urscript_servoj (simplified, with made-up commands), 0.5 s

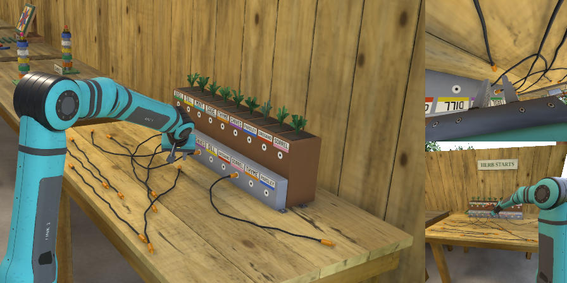R joints -33 6 107 36 35 -55, 651 477 882, 28 59 -75, -90 43 0, 26. Base. Camera -48 -1141 1547, 43 84 -32, 90 -44 5
servoj([-0.5787, 0.1001, 1.8747, 0.6318, 0.6176, -0.9652])
rq_move(194)
set_base([0.000, 0.000, 0.0000])

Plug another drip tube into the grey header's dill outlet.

servoj([-0.5907, 0.1450, 1.8970, 0.6780, 0.5541, -1.0103])
set_base([0.000, 0.000, -0.0004])
